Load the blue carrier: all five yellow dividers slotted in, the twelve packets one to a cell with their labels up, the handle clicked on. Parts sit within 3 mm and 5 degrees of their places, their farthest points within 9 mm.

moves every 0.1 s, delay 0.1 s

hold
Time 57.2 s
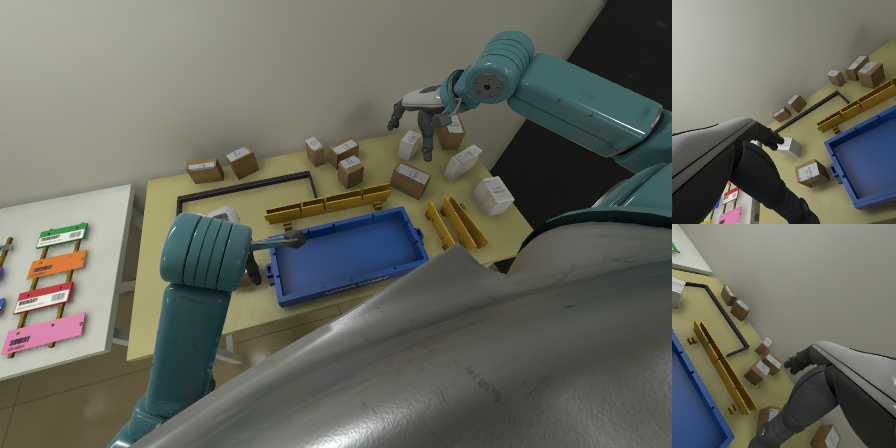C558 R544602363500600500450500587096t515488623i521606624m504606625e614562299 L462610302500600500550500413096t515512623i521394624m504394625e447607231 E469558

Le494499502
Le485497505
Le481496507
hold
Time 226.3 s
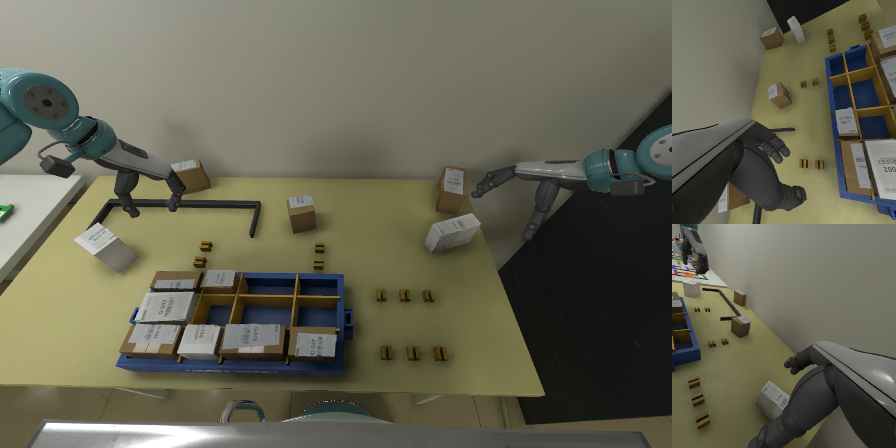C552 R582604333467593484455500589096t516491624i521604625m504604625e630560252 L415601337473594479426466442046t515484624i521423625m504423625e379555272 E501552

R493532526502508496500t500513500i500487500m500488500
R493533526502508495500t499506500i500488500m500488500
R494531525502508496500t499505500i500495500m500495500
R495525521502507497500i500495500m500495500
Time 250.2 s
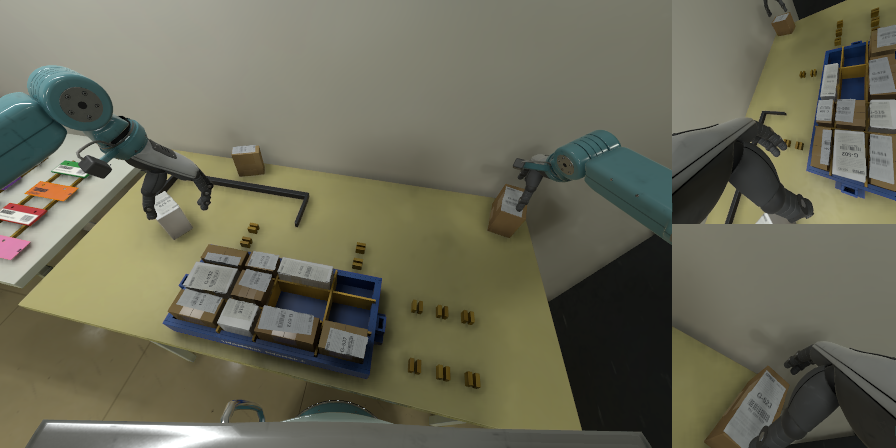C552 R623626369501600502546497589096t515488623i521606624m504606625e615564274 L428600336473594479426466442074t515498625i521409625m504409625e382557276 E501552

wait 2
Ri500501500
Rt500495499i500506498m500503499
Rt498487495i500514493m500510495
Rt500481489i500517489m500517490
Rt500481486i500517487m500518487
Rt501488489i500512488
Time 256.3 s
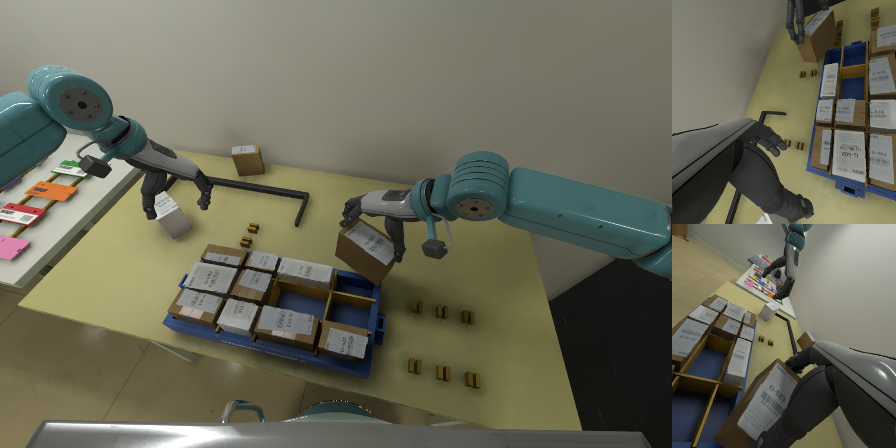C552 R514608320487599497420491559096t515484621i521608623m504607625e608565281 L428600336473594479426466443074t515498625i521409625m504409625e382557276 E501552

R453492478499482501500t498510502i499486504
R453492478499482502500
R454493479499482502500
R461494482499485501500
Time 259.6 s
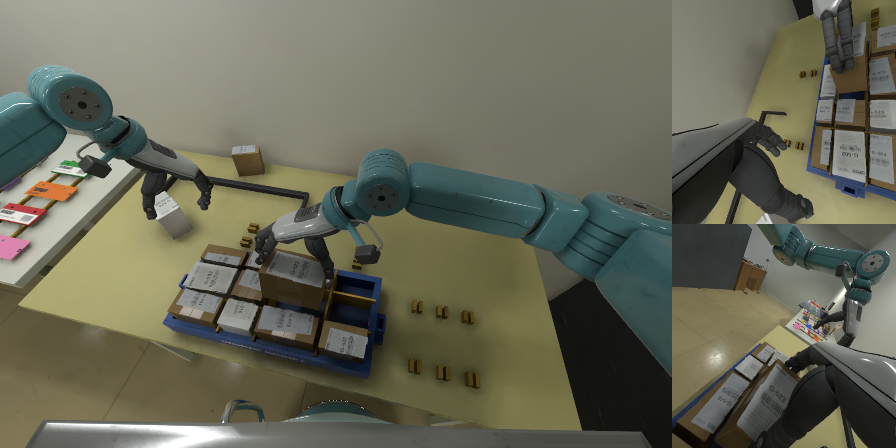C552 R484610307484597484403488523096t516483621i521607624m503607625e585570292 L428600336473594479426466442074t515498625i521409625m504409625e382557276 E501552

R500517500
R500511500
R500505501
R503503502
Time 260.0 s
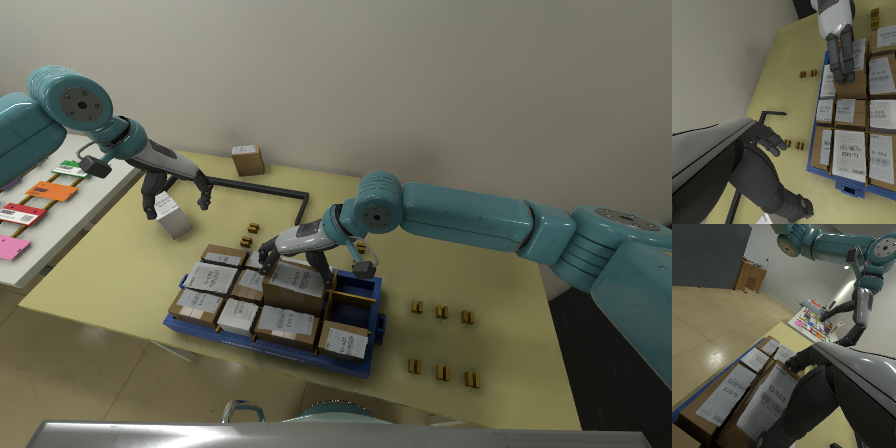C552 R484616307484597484403488523096t516483621i521607624m503607625e584573291 L428600336473594479426466442074t515498625i521409625m504409625e382557276 E501552

R506503503
R503506501502500499500
R499509497504500498500
R495515493507500497500
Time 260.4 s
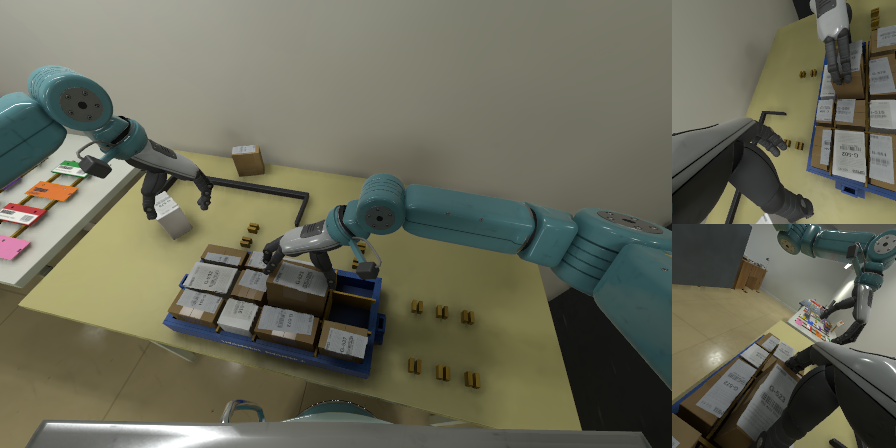C552 R485619308485598486403488523096t516483621i521608623m503607625e585574290 L428600336473594479426466442074t515498625i521409625m504409625e382557276 E501552

R493520491509500496500
R495520493507500497500
R497517497504500498500
R499512499
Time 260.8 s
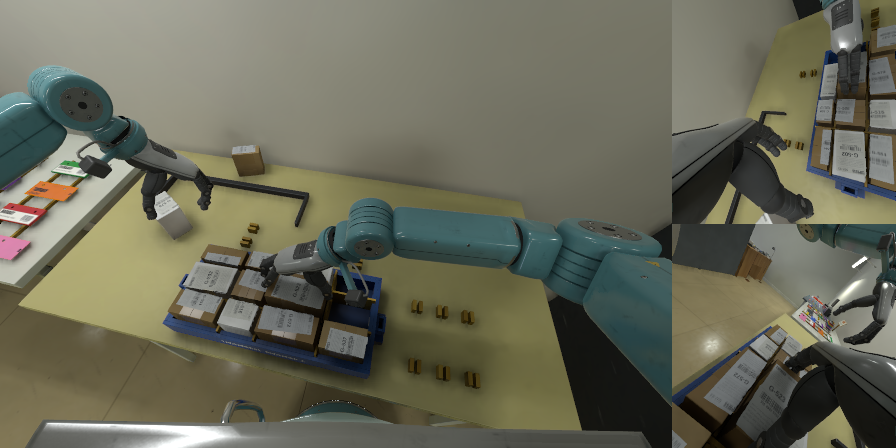C552 R483627305490599496403491522096t516483621i521608623m503607625e582578289 L428600336473594479426466442074t515498625i521409625m504409625e382557276 E501552

R500509499
R500505500
hold
hold
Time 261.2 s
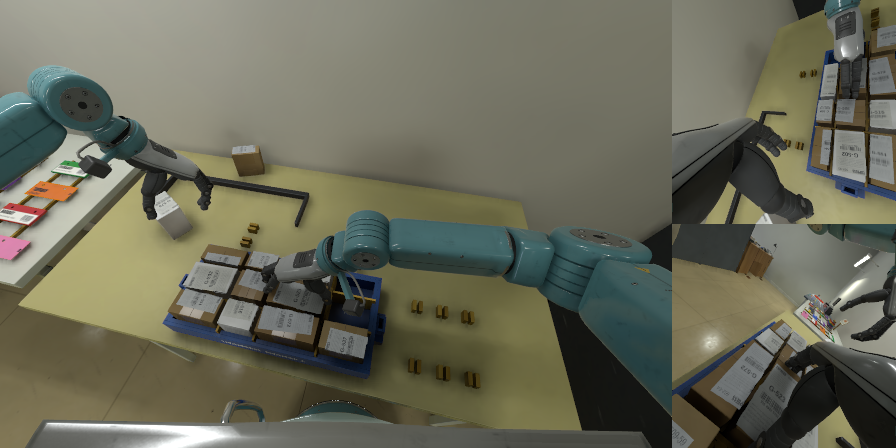C552 R483630305490599497403491522096t516483621i521608623m503607625e582579288 L428600336473594479426466442074t515498625i521409625m504409625e382557276 E501552

R500500500t499506502i500496502m500494501
R500501500t500502500i500499500m500498500
Rt500499500i500501500m500501500
Rt500499499i500501499m500501499
Rt499499499i500502499m500502499
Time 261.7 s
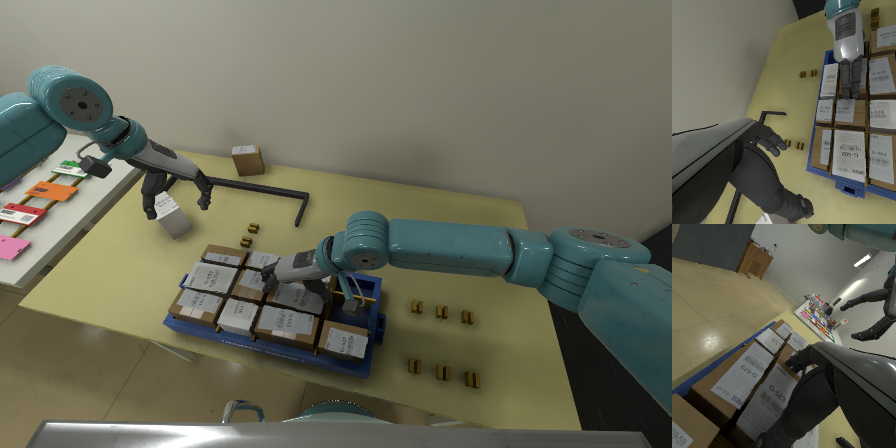C552 R483631305490599497403491522096t516480620i521609623m503608625e582579288 L428600336473594479426466442074t515498625i521409625m504409625e382557276 E501552

R500498500t500499498i500503498m500502498
R501485500t499496498i500507496m500507496
R504471501500501500500t499497498m501507495
R518469506498504500500t499499500i500503498m501505497e518482504
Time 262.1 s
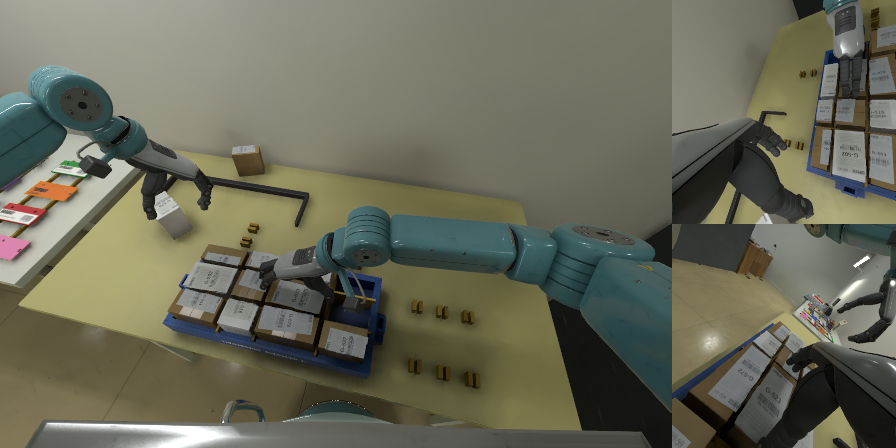C552 R484624305490599497403491522096t516477618i521615619m503614621e583576289 L428600336473594479426466442074t515498625i521409625m504409625e382557276 E501552

R533475510496508500500t500501500m501501499e531482498
R544483513495511500500
R548488513495512500500
R549490514495512500500
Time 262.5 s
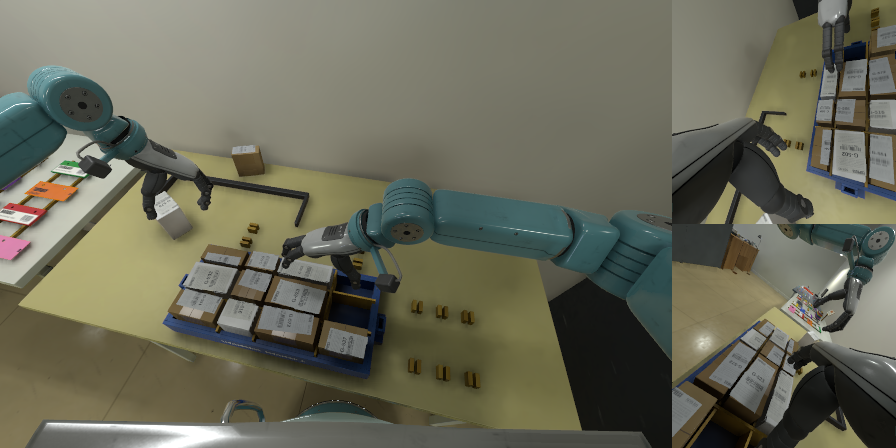C552 R501616310489599492407493537096t516479618i521615619m504616620e598570286 L428600336473594479426466442074t515498625i521409625m504409625e382557276 E501552

R549491514495512501500
R549492514495512501500
R549492514495511501500
R549491514495511501500
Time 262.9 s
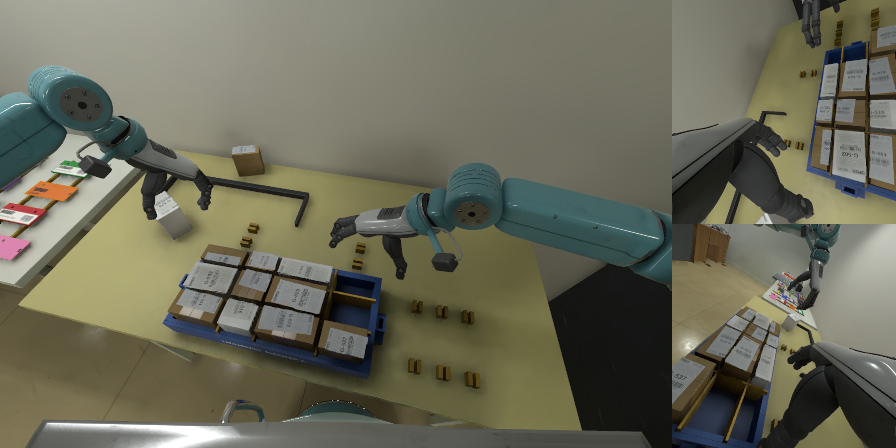C552 R522612315485598487415494553096t516479618i521615619m504616620e614565275 L428600336473594479426466442074t515498625i521409625m504409625e382557276 E501552

R549491514495512501500
R549491514496512501500e525483476
R549491514496512502500e521483477
R549491515496512502500
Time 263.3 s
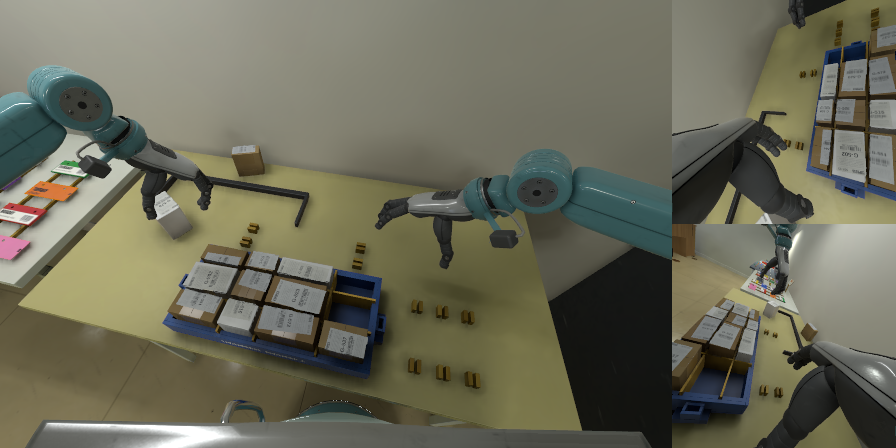C552 R543608320480597484426496568096t516479618i521615619m504616620e625558264 L428600336473594479426466442074t515498625i521409625m504409625e382557276 E501552

R549491514496512502500
R550491513495512502500
R550491514495512502500
R548492514496512503500
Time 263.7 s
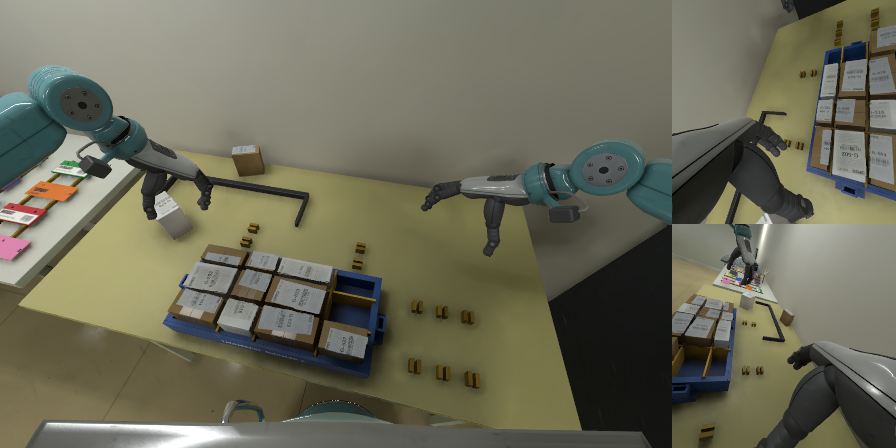C552 R565604326473595482440498580096t516479618i521615619m504616620e630553255 L428600336473594479426466442074t515498625i521409625m504409625e382557276 E501552

R546492513497511503500
R539493511497509502500
R529495508498507501500
R516497504
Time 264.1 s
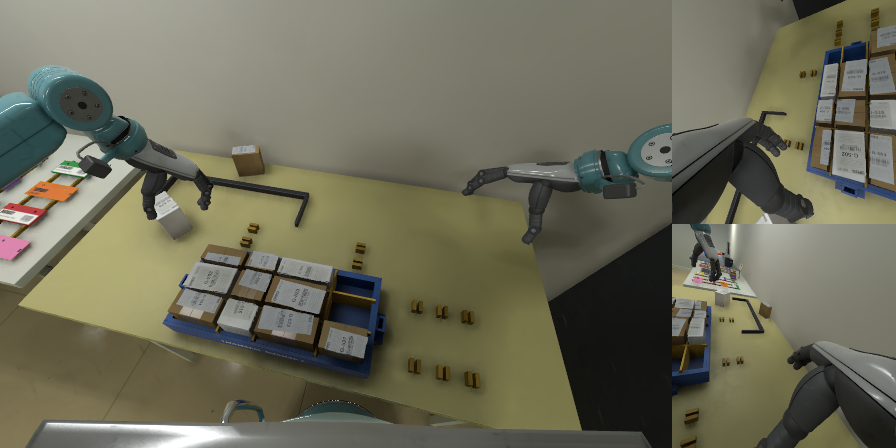C552 R581601330467593482452500588096t516479618i521615619m504616620e632551251 L428600336473594479426466442074t515498625i521409625m504409625e382557276 E501552

R506499501500501500500
hold
hold
R499500500 B500501499
B498506493
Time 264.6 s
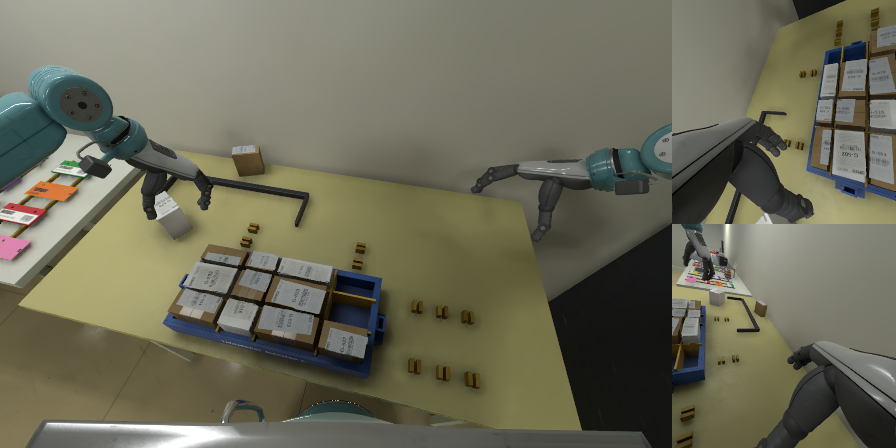C552 R583600331467593482453500588096t516479618i521615619m504616620e632551250 L428600336473594479426466442074t515498625i521409625m504409625e382557276 E501552

B495515482
B493526468
B491537456
B488546446
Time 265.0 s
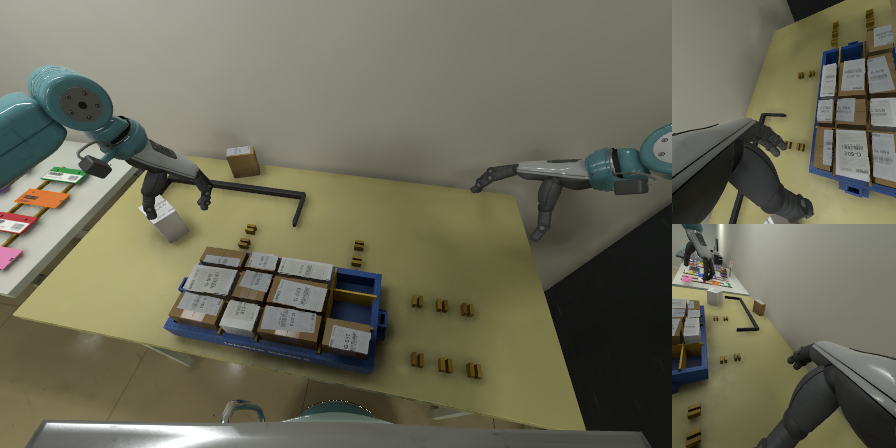C552 R583600331467593483452500588096t516479618i521615619m504616620e630551247 L427600336473594479426466442074t515498625i521409625m504409625e381557278 E501552

B487552438
B486557431
B486560427
B486562427
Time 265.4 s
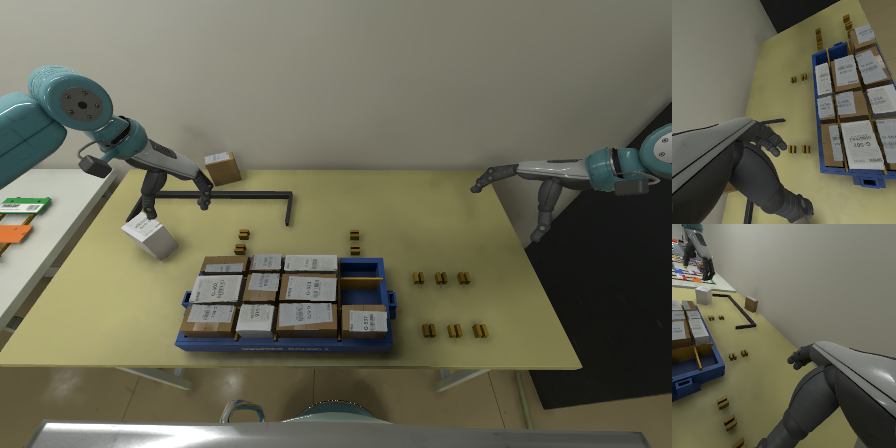C552 R583600331467593483453500588096t516479618i521615619m504616620e630551246 L428600336473594479426466443074t515498625i521409625m504409625e381557279 E501552

B486561428
B486557432
B488551438
B489544446
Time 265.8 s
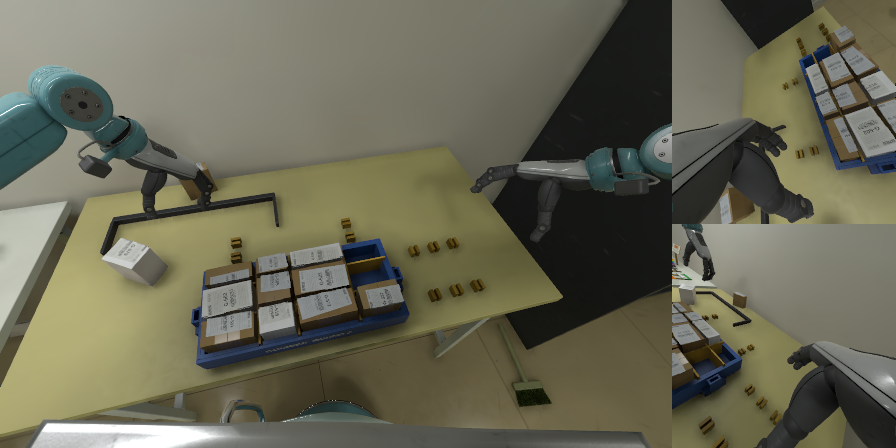C552 R583600331467593483453500588096t516479618i521615619m504616620e631551247 L428600336473594479426466443074t515498625i521409625m504409625e382557278 E501552

B491536456
B493527467
B496516480
B498506493
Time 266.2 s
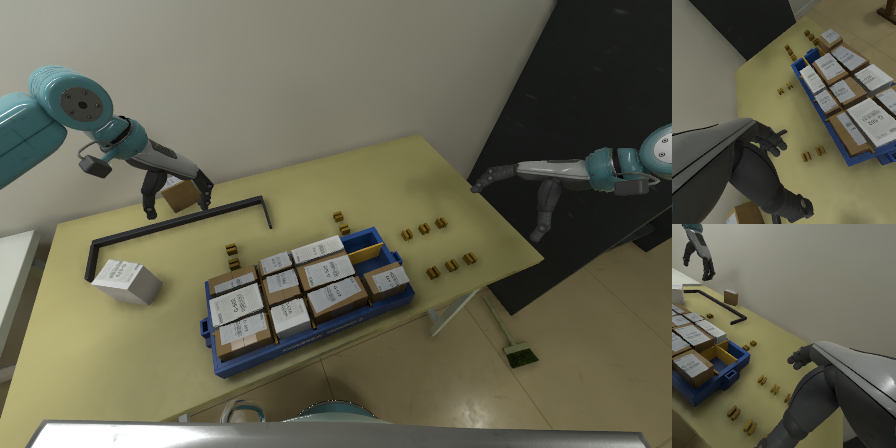C552 R583600331467593483453500588096t516479618i521615619m504616620e633551250 L428600336473594479426466443074t515498625i521409625m504409625e383557277 E501552

hold
hold
hold
hold
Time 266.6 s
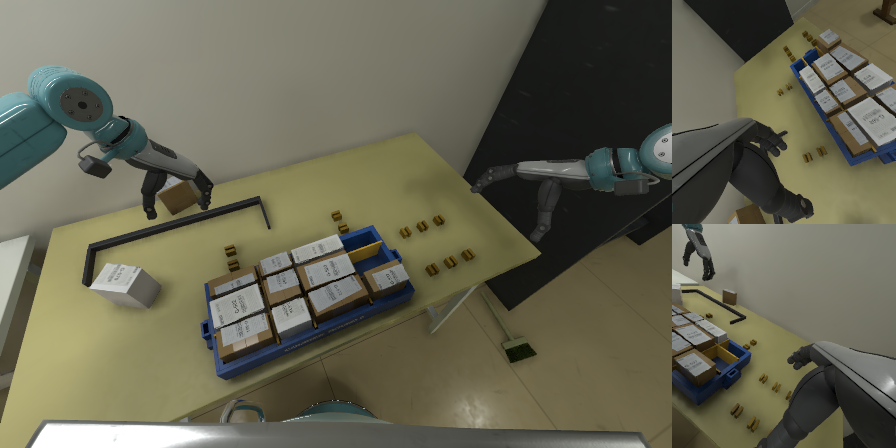C552 R583600331467593483453500588096t516479618i521615619m504616620e632551251 L428600336473594479426466442074t515498625i521409625m504409625e382557276 E501552

hold
hold
L493503508501493497500t500498500i500504500m500503500
L486507516502485494500t500496500i500506500m500505500
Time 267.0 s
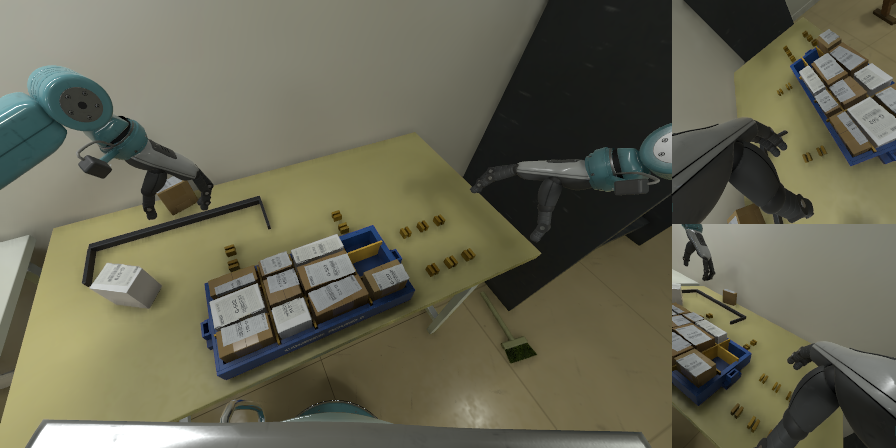C552 R583600331467593483452500588096t516479618i521615619m504616620e632551251 L427601338475595479427467439073t515498625i521410625m504409625e382557276 E501552

L481510521503480493500t500496500m500505500
L480511524504477492500t500496500i500503500m500504500
L479512526505475492500t500499500i500501500m500501500
L478512526506475493500t500496500i500504500m500501500
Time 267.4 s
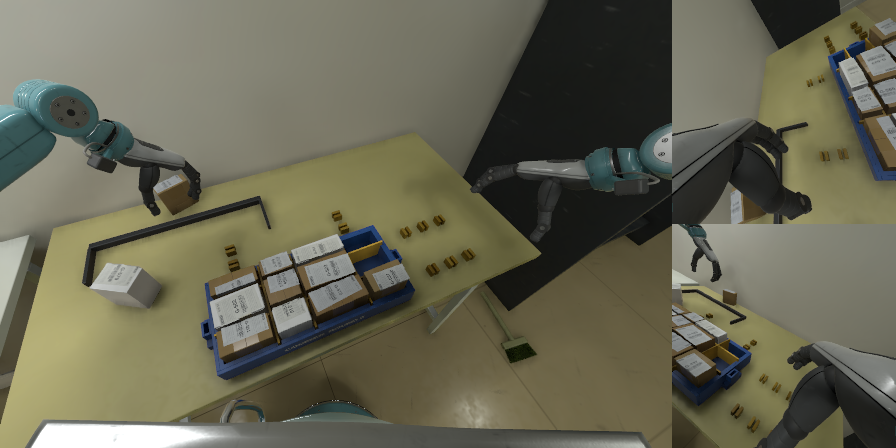C552 R583600331467593483452500588096t516479618i521615619m504616620e632551251 L419606348494597478448478417064t515494625i521415625m504414625e381559273 E501552

L478512524507476493500t500499500i500501500
L478511524508476494500t500497500i500502500m500502500
L478512524509476494500t500499500i500498500m500501500
L479513524509476495500
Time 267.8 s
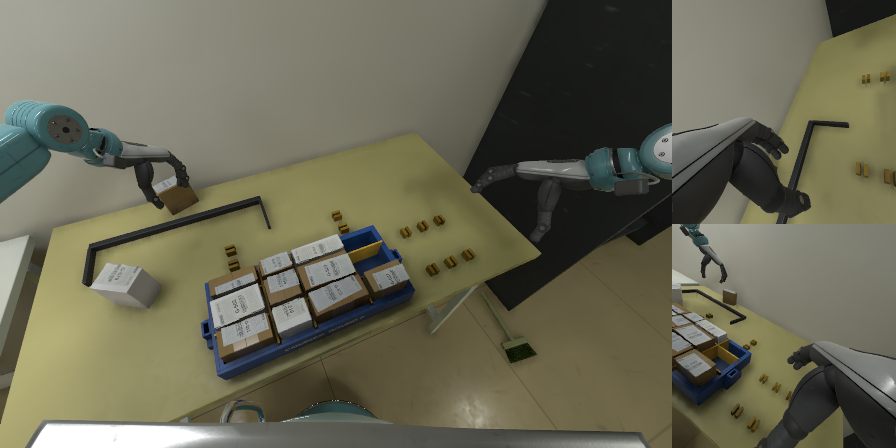C552 R583600331467593483453500588096t516479618i521615619m504616620e632551251 L410611359510599490480492402060t515491625i521417625m504415625e381562271 E501552

L479512524509475496500
L480512524509475497500
L481512524509476497500
L482512524510476498500
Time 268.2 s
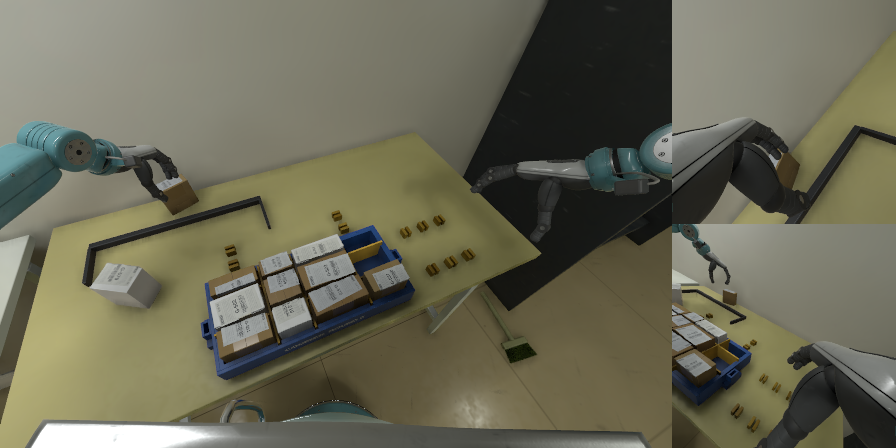C552 R583600331467593483453500588096t516479618i521615619m504616620e632551251 L402616370517598507517504401061t515491625i521415625m504415625e383566272 E501552

L481513524510475499500
L482512524510475500500
L483512523510476501500e518514513
L483512523510477502500e522513516
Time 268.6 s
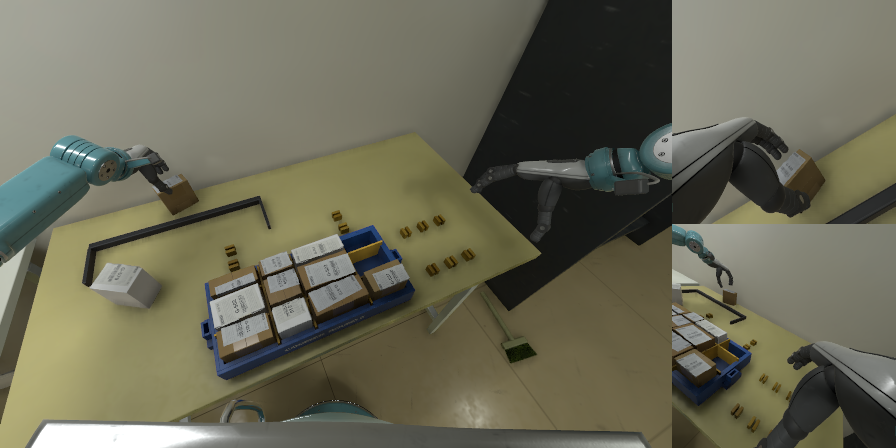C552 R583600331467593483453500588096t516479618i521615619m504616620e632551251 L394621381512596526551517415061t515491625i521415625m504415625e389572275 E501552

L486510520508480503500e523512516
L491508515506485502500
L495506509504492501500
L498506503501497501500
